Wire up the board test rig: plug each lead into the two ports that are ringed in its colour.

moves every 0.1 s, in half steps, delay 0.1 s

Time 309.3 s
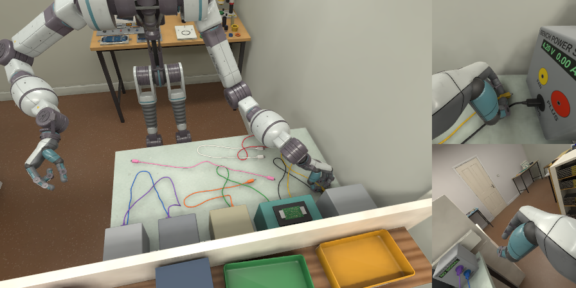C550 R366698366566544439432500427012t522535653i523580655m508555593e278661506 L625737388522587455410500456000t525458632i527430635m509446586e535703503

hold
L500494500t501489496i502511495m500499497
L501478503t502482492i504517490
L500456506500504500500t502481491i504518489m500499498
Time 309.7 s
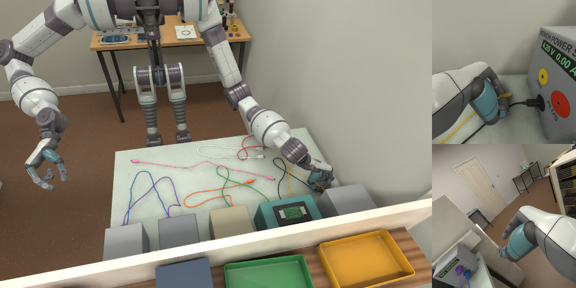C550 R366698365566544439432500427012t522535653i523580655m508555593e278661506 L625737388522587455410500456000t524457632i527430635m509446582e535703503

L500440511498508499500t502485493i503515491m500499497e516496519
L501430515497512501500t502489496i502512494m500500497e523496530
L500420522497516503500t502491497i501510495m500499497e527496536
L500414528497518503500t502490496i500511494m500499499e530496539
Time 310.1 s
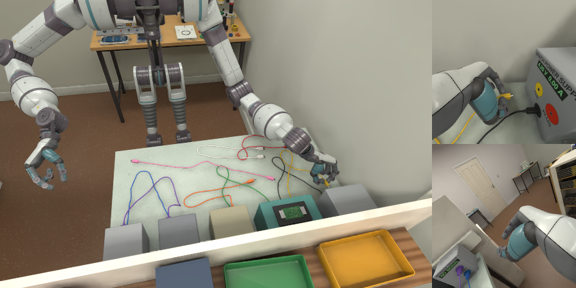C550 R366698365566544439432500427012t522535653i523580655m508555593e278661506 L625724390519586453408499461000t523456632i528430636m509445578e538702506

L501408530497520503500t503488494i503513492
L500418523497520503500t503486493i503515491m500500501
L494440504496522505500t504484492i504517489
L491482478496520505500i503517490
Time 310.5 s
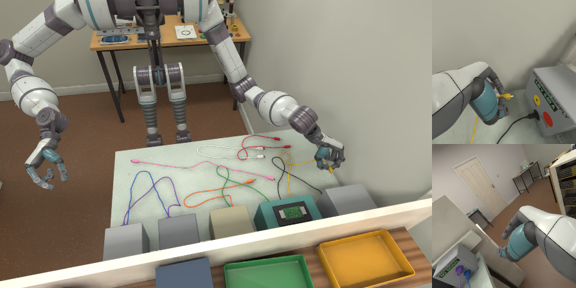C550 R366698366566544439432500427012t522535653i523580655m508555593e278661506 L625707395511585449404497473000t522456632i527430636m509444578e544701513

L496526454497520503500t503488495i503513493m500500499
L501554441497518503500t503489495
L507550441497514503500t503487494i502514491e507490477
L508536450497508501500t503485493i501516490m500500501
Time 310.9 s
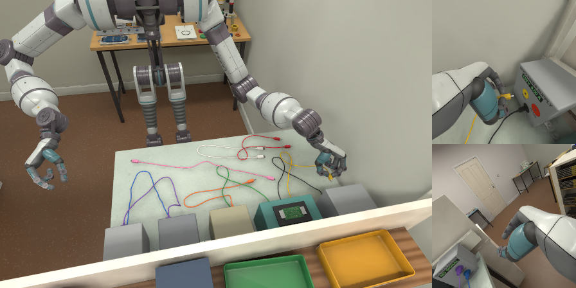C550 R366698365566544439432500427012t522535653i523580655m508555593e278661506 L624712386502584446401494487000t523456632i529430636m509444578e545700511

L508524462498504499500t504482491i503518488
L505514474t504480490i504520487
L503508486t504480489i500520486
Lt504483492i501517489m500500499
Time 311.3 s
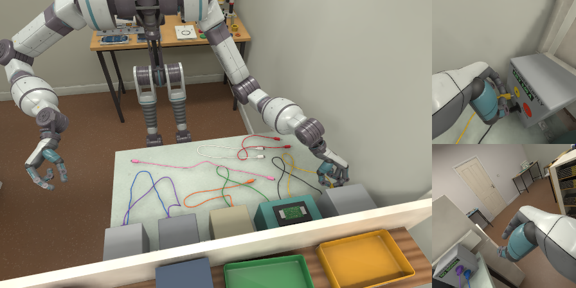C550 R366698365566544439432500427012t522535653i523580655m508555593e278661506 L625717378500584446401493490000t522456632i529430636m509444579e546698506

Lt505487494i502514491m500500498
Lt504491496i501510494
L500500500
Lm500500501
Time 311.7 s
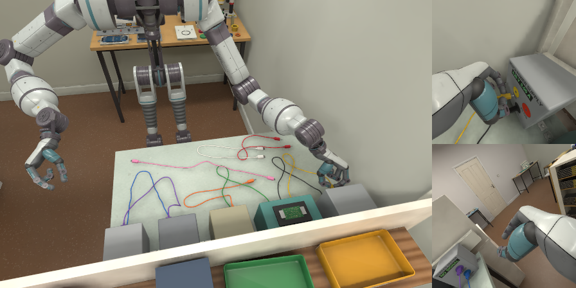C550 R366698365566544439432500427012t522535653i523580655m508555593e278661506 L625717378500584446401494490000t523456633i530430636m509444577e546697506

hold
hold
hold
hold
L501502496498488499500
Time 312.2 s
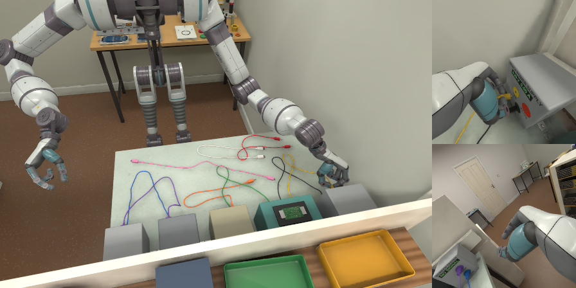C550 R366698365566544439432500427012t522535653i523580655m508555593e278661506 L625717378500584445401494490000t523456632i528430636m509444578e546697506

L505502493496476500500
L502504488496470500500t503490496i501511494m500500501
L504502491496472499500t503488494i501513492
L500502494496480499500t503485493i502515491
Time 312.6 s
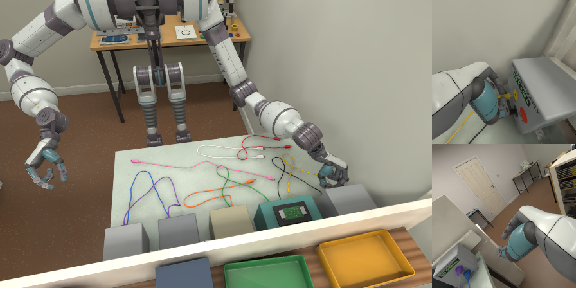C550 R366698365566544439432500427012t522535653i523580655m508555593e278661506 L626717377508582444403493475000t523456633i528430636m509444578e542698501

Lt503486493i503514491
Lt503490495i502511494m500500499
Lt503491496i501510494
L501500498
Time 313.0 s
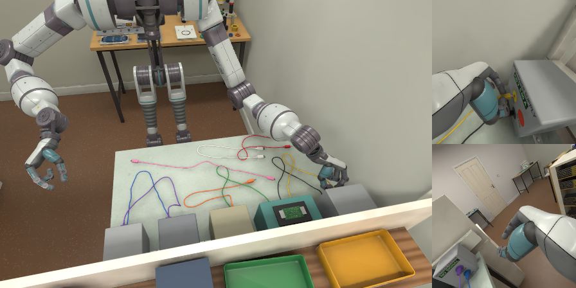C550 R366698366566544439432500427012t522535653i523580655m508555593e278661506 L626717376512582443405493469000t523457632i528430636m509444578e540699498

hold
hold
L500500500506502500500
L500498500510502502500
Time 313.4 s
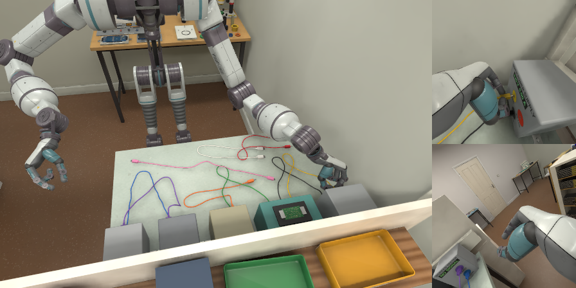C550 R366698365566544439432500427012t522535653i523580655m508555593e278661506 L626717376512582444405493469000t524457633i527430636m509444578e540698498

L501496496
L500500494
L501502492
L501500492
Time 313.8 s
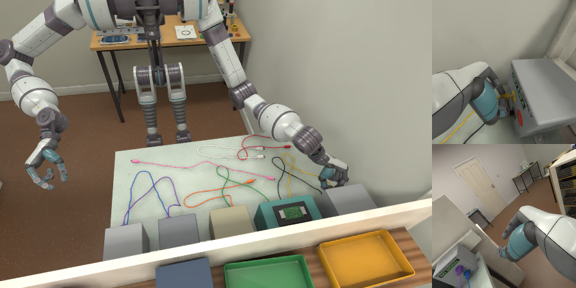C550 R366698365566544439432500427012t522535653i523580655m508555593e278661506 L626717375511584447405494469000t524457633i527430636m509444578e541697496

Lt502488495i502512494m500500501
L501502492t503486494i503514492
Lt503484493i503516491
Lt505482491i504518489
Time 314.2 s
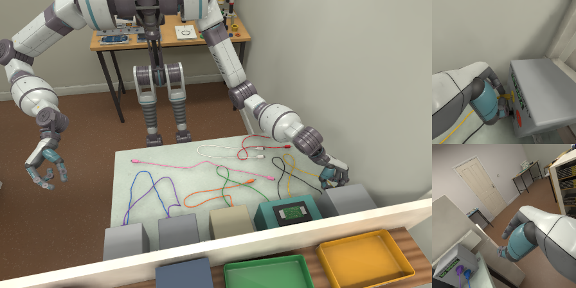C550 R366698366566544439432500427012t522535653i523580655m508555593e278661506 L627717375511584447405494469000t522457632i528430636m509444579e541697495

Lt505480490i503519487
Lt505480489i502520486
hold
hold
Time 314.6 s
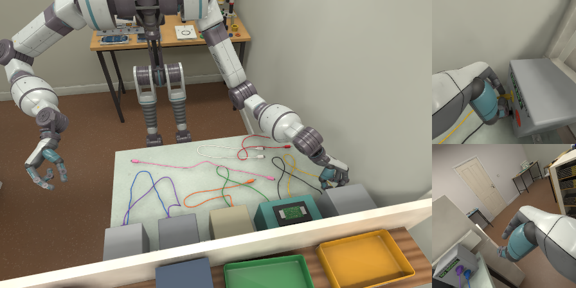C550 R366698366566544439432500427012t522535653i523580655m508555593e278661506 L627717374511584447405494470000t522456632i527430636m509444579e541696495

hold
L500502494t506478488i505521485
L500502489i505522485
L500502487
L501500485
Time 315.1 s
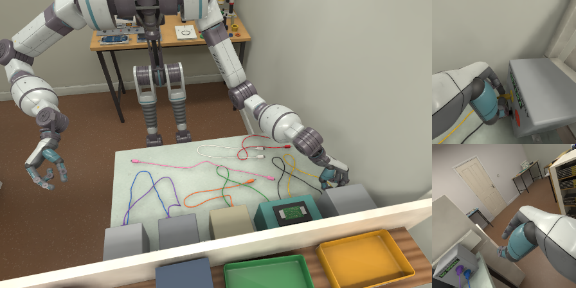C550 R366698366566544439432500427012t522535653i523580655m508555593e278661506 L627717374511584447405494469000t522456632i527430636m509444579e541696495

L501502485
L501502485
L502502484
L502502484
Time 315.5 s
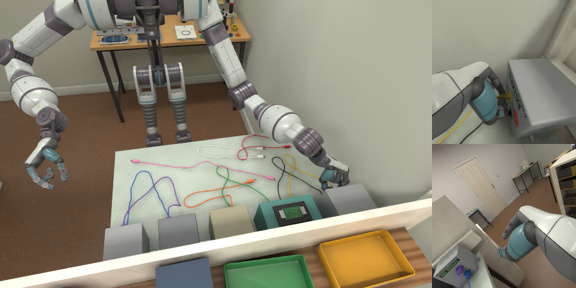C550 R366697366566544439432500427012t522535653i523580655m508555593e278661506 L627717373511584447405494469000t522456632i527430636m509444579e541696494

L501504485
hold
hold
L499506485
L499508480e506492489
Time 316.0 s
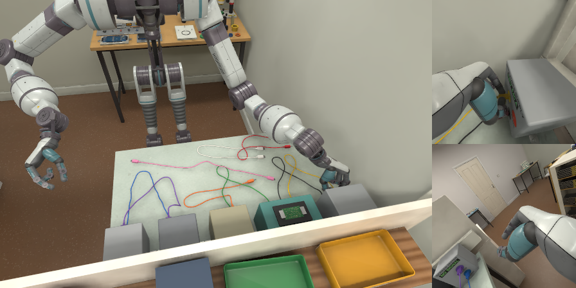C550 R366697366566544438432500427012t522535653i523580655m508555593e278661506 L627717372511584447405494469000t522456632i527430636m509444579e541695493

L499506480
L500504483
hold
L502504484
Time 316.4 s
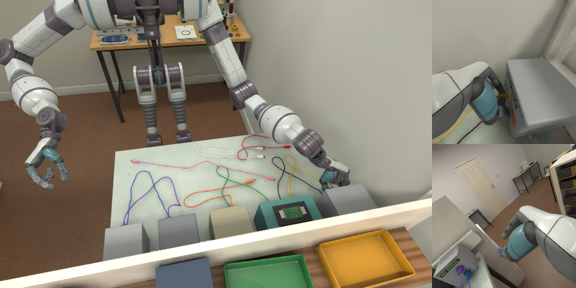C550 R366697366566544438432500427012t522535653i523580655m508555593e278661506 L627717372512584447405493469000t521456631i527430636m509444579e541695493

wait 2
L500504487
L501502492
L500502494
L499500497
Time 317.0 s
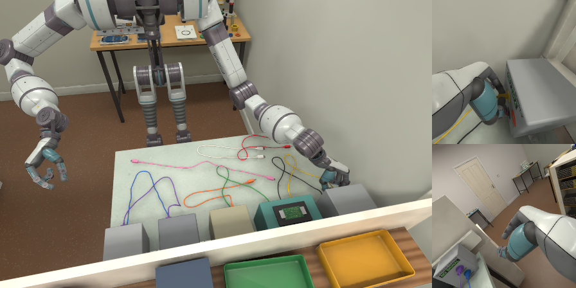C550 R366697366566544438432500427012t522535653i523580655m508555593e278661506 L627717372511584447405493469000t521456631i527430636m509444579e541695493

L499500497
L499502497t504484492i504518489
Lt501494498i501506497
Lt499500500i500499500
Lt500501500
Li500499500
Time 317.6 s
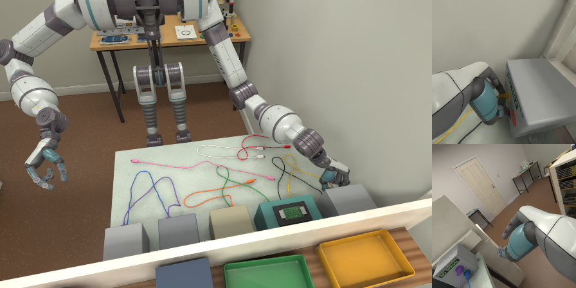C550 R366698366566544439432500427012t522535653i523580655m508555593e278661506 L627717372511584447405494469000t521456632i527429636m509444579e542695493

Lt500501500
Lt500503500i499498500
L501500498t501508501i499493499m500501504
Lt502508501i499492499m500502508
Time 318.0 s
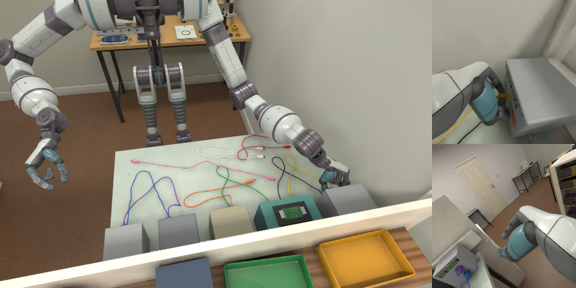C550 R366698365566544439432500427012t522535653i523580655m508555593e278661506 L626717372511584447405494470002t521458632i527427637m509444579e541695493

Lt502504501i499495499m500502509
Lt502500501i500499500m500501509
Lt501497501i500501500m500500506
Lt501498500m500499504
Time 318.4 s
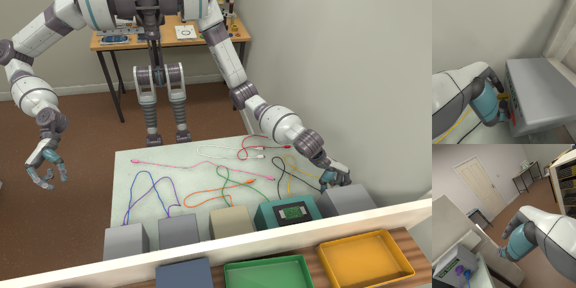C550 R366698365566544439432500427012t522535653i523580655m508555593e278661506 L627717372511584447405494470010t523464633i526420636m509446588e542695493

hold
Lm500500501
hold
L499490508t500502500i500499500
L495472519
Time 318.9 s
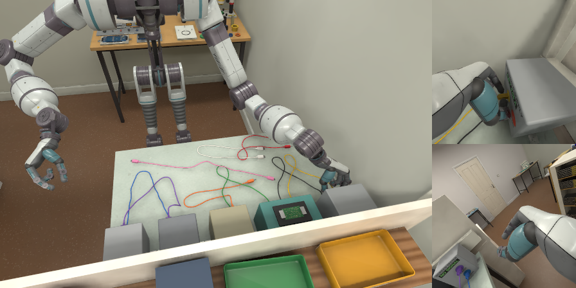C550 R366698365566544439432500427012t522535653i523580655m508555593e278661506 L627717372511584447405494470008t524462633i526421636m509446592e542695493

L490456537501494498500
L486448550503484499500
L477458562504474500500
L465480570504466500500
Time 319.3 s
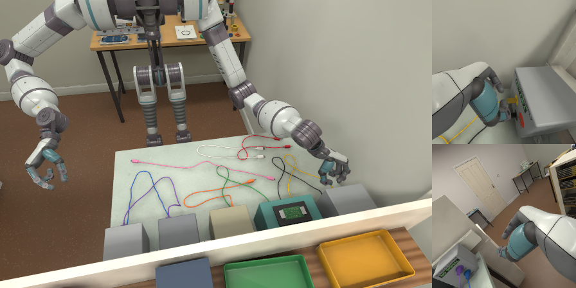C550 R366698366566544439432500427012t522535653i523580655m508555593e278661506 L625708380516584448407494463010t524464633i526420636m509446592e541697496

L457504576504462500500e461528519
L456514578504460500500e460526517
L459516576506458502500e459524512
L457522576506458502500e457524507
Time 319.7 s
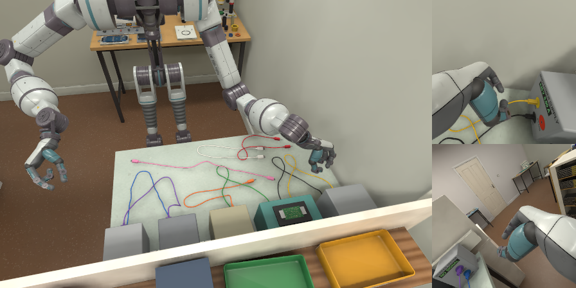C550 R366698365566544439432500427012t522535653i523580655m508555593e278661506 L617708396528585456420496441010t524464633i526420636m509446592e534702500

L457522576506458502500e457522507
L457520576506458500500e457518507
L457520576506458502500e457516505
L457522574506458502500
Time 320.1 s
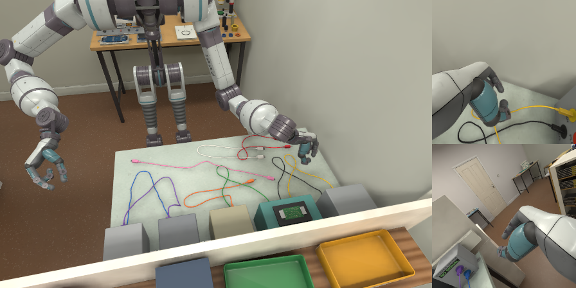C550 R366698365566544439432500427012t522535653i523580655m508555593e278661506 L609712412538586467440497420010t524464633i526420636m509446592e525707503

L459524574506458502500
L459524574506458502500
L460526573506458502500e429514484
L461530571505458504500e401512467
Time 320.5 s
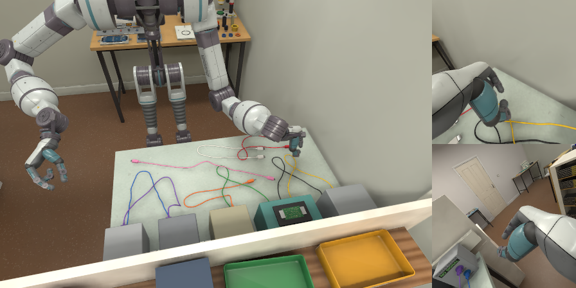C550 R366698365566544439432500427012t522535653i523580655m508555593e278661506 L601717427544588481464498407010t524464633i526420636m509446592e516711504

L462538567505460504500e395508461
L464544561506462502500e412502467
L470546551506470502500e438502483
L480542537504482501500e466504504
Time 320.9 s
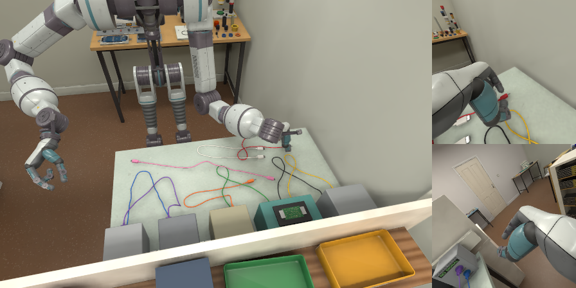C550 R366698365566544439432500427012t522535653i523580655m508555593e278661506 L594725441545589494489499401010t524464633i526420636m509446592e497713499

L489532524502492501500e486506514
L495518513
hold
L498502499
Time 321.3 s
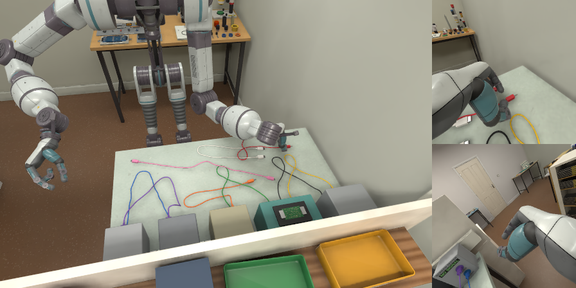C550 R366698366566544439432500427012t522535653i523580655m508555593e278661506 L592730445545589497495500400010t524464633i526420636m509446592e493714500

hold
hold
hold
L512508502
L522516504
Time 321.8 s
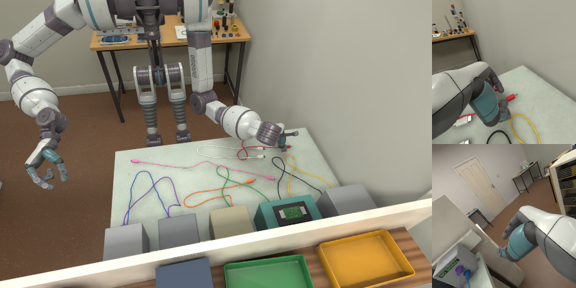C550 R366698365566544439432500427012t522535653i523580655m508555593e278661506 L591730445545589498495500400010t524464633i526420636m509446592e492714500

L525526503
L519530501
L510528502
L504522501
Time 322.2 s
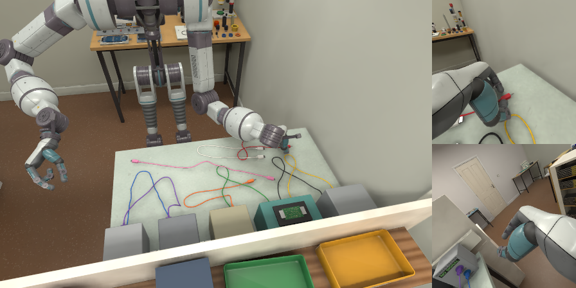C550 R366698365566544439432500427012t522535653i523580655m508555593e278661506 L596735446545589498495500400010t524464633i526420636m509446592e494713500

L500512500
L500506500
Lm500500501
Lt500498500i500502500
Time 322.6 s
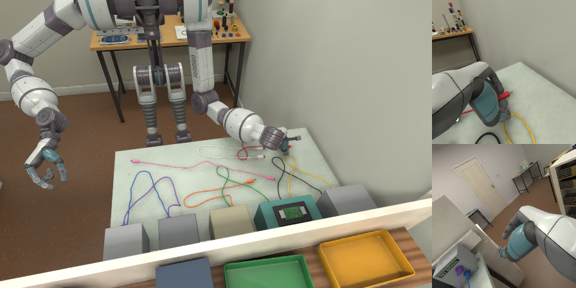C550 R366698366566544439432500427012t522535653i523580655m508555593e278661506 L596737446545589498495501400010t524464633i526420636m509446592e494713500

Lt500495500i500505500
Li501505500
Li501506500
Lt500498500i501505500
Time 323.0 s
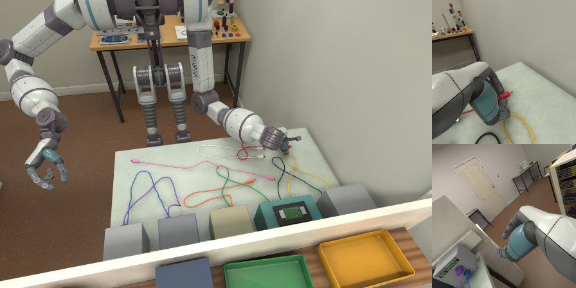C550 R366698366566544439432500427012t522535653i523580655m508555593e278661506 L596737446545589499495501400004t524460633i526424636m509446593e494713500

Lt500498500i500505500
Lt500502500i500501499
Lt500499499i500502498m500499499
Lt501496498i501504497m500500496
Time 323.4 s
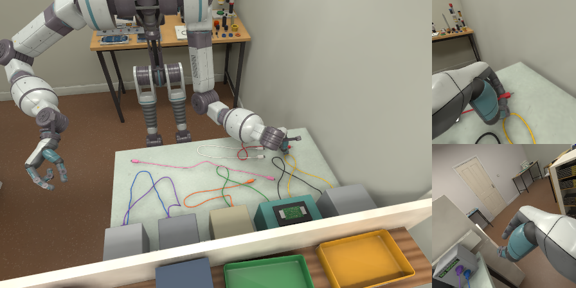C550 R366698366566544439432500427012t522535653i523580655m508555593e278661506 L596737446545589499495501400001t524459633i527428636m509446593e494713500

Lt501494497i501506497
Lm500500496
Lt501494498i501506498m500500496
Lm500500496
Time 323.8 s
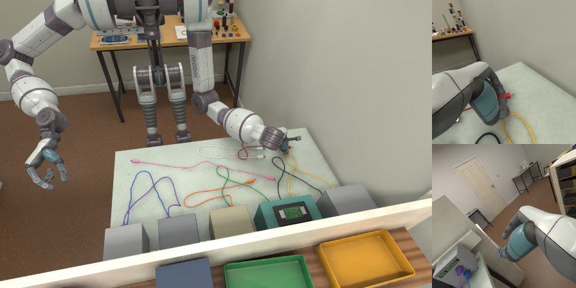C550 R366698366566544439432500427012t522535653i523580655m508555593e278661506 L596737446545589498495501400000t524458632i527430635m509446589e494713500

Lm500500496
Lt501494498i501507497m500500496
Lm500500496
hold
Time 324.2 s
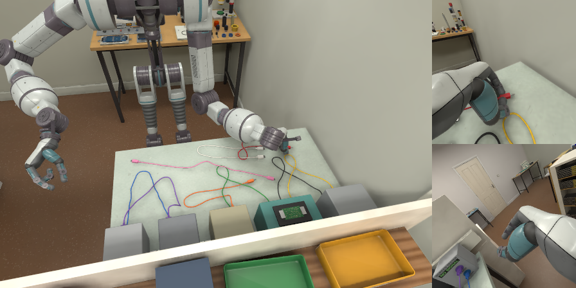C550 R366698365566544439432500427012t522535653i523580655m508555593e278661506 L596737446545589498495501400000t524458632i527430635m509446584e494713500

Lm500499497
hold
hold
L500484500t501492497i501508496m500499500
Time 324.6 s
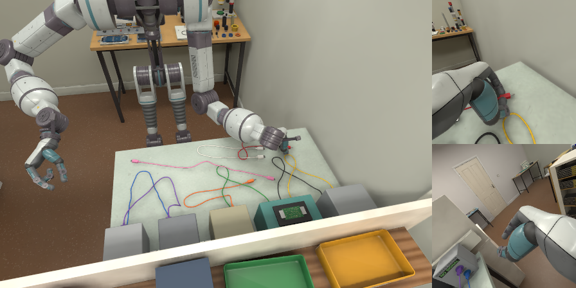C550 R366698365566544439432500427012t522535653i523580655m508555593e278661506 L596737446545589498495500400000t524458632i527430635m509445580e494714501

L501466498t502485494i503514492
L503450486503510499500t503482492i504517490
L505448474507522498500t503486494i503514492m500500499e524498505
L510454461507530498500t502491496i501510494m500499498e531500507
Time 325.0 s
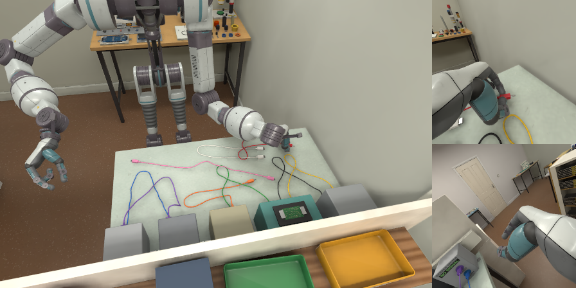C550 R366698365566544439432500427012t522535653i523580655m508555593e278661506 L596731444545589497490501400000t523457632i527430636m509444580e495713500

L514464452507534498500t503492497
L515474444507534498500
L514476439508536496500t503489495i502512493
L514480439508536496500t502490495i502510494
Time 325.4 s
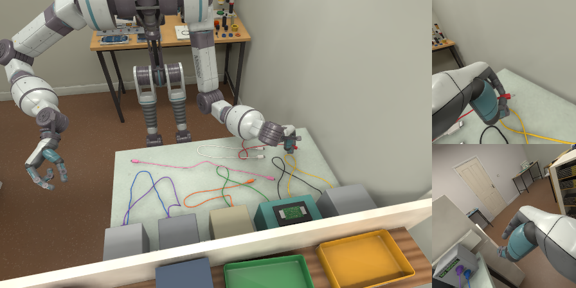C550 R366698366566544439432500427012t522535653i523580655m508555593e278661506 L599723434545589491468507405000t524457633i527430636m509443578e501713501

L514484441508536496500t503488495i503512493m500501501
L514484439506536496500t503486493i503514491
L516486440504536495500t503484492i503516490e531496509
L516486440504536495500t503482491i502518488e534496511
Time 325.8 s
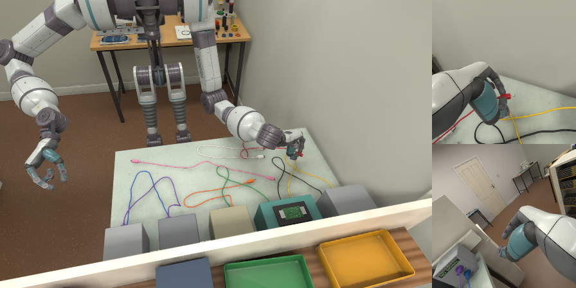C550 R366698365566544439432500427012t522535653i523580655m508555593e278661506 L602720421544589486446513417000t524457632i528430636m509444579e506712500

L515486442504536495500t504480490i504520487
L515484442505536493500
L514484439503536493500e534494511
L516484440503536493500e551490519
